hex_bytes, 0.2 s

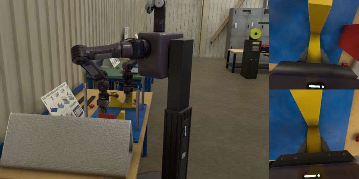R -49 641 1990, -1 100 0, 12 0 99, 40. L -194 630 1606, 0 100 0, -12 0 -99, 40. Base. Camera 715, 0 27 96, 100 -2 0

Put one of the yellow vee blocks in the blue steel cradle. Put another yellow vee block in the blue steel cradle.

8017FD83E7F77FE7FDBAA800800800800800800BA6800800800
